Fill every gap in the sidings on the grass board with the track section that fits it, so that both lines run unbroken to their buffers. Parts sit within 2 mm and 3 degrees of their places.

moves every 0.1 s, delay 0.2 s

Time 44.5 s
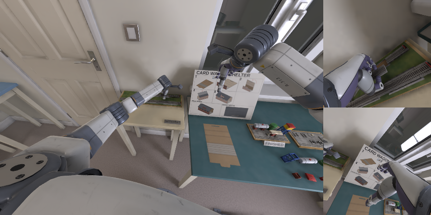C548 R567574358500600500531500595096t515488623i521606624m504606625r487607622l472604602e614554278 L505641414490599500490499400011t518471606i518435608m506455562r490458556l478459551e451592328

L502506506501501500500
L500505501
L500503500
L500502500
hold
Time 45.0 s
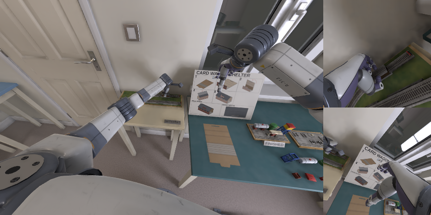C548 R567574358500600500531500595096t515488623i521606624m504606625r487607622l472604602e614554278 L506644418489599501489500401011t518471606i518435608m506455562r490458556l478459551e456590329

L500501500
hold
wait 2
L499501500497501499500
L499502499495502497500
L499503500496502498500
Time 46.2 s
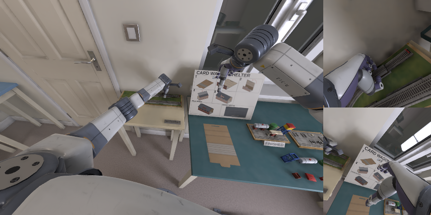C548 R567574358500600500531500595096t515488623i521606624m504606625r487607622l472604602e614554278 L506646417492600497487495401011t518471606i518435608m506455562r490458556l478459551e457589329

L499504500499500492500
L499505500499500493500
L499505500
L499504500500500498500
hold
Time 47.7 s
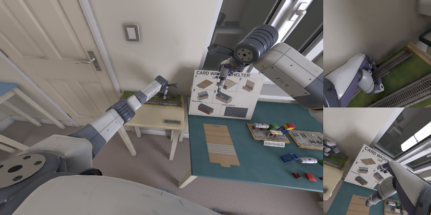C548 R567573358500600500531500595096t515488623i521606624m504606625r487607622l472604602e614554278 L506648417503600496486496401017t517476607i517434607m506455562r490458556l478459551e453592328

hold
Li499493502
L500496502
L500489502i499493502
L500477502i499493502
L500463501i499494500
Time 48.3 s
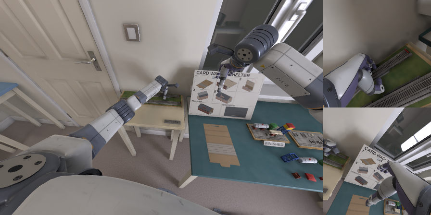C548 R567574358500600500531500595096t515488623i521606624m504606625r487607622l472604602e614554278 L506647417502600495486496401020t517477607i517430608m506455562r490458556l478459551e453592328

L500452496e484488507
L499447489e479488507
L497451477i500498500
L496462463i500503500m500501505r500502503l500501501
L495476453i501505500m500501506r500502506l501502505
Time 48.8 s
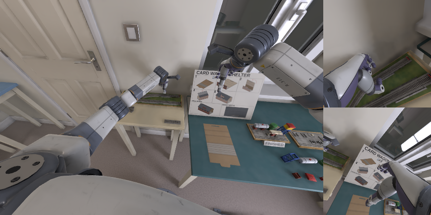C548 R567573358500600500531500595096t515488623i521606624m504606625r487607622l472604602e614554278 L506627412503600496486496401023t518477606i516424608m506455562r490458556l478459551e444588330

L495489449t499500500m500500507r500501505l500501504
L495497454i500502499m500500506r500500503l501501506
L496500461m500500505r500500502
L497500470m500501504r500500502l501501504
L498500479r500500502l500500502
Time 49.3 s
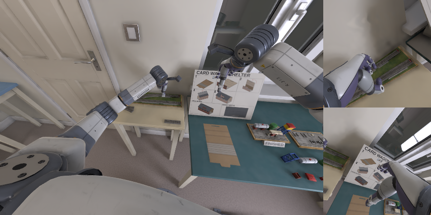C548 R567573358500600500531500595096t515488623i521606624m504606625r487607622l472604602e614554278 L503621391503600496486497401020t517477607i517429608m506456572r490460562l478461557e431595325

L499500488r500500502l500500502
L500500495m500500501r500500502
Lr500500502
hold
hold
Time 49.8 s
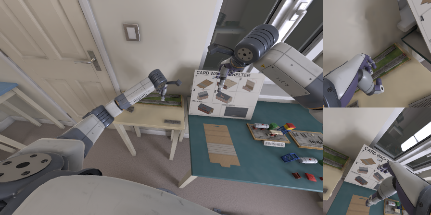C548 R567573358500600500531500595096t515488623i521606624m504606625r487607622l472604602e614554278 L503621385503600496486496401020t516477606i517429607m506457574r490460565l478461560e429597323

hold
hold
hold
hold
hold
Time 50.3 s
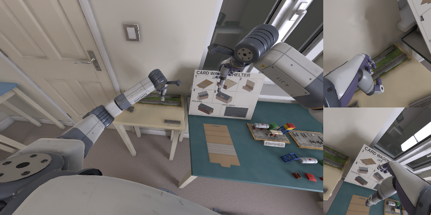C548 R567573358500600500531500595096t515488623i521606624m504606625r487607622l472604602e614554278 L503621385503600495486496401020t516477606i517429607m506457574r490460566l478461560e429597323

hold
hold
hold
hold
hold
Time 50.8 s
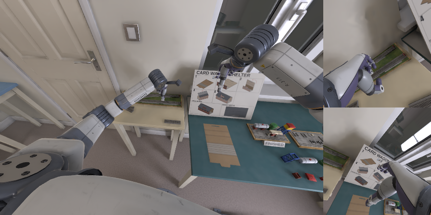C548 R567573358500600500531500595096t515488623i521606624m504606625r487607622l472604602e614554278 L503621385503600495486496401020t516477606i517429607m506457574r490460566l478461560e429597323

done
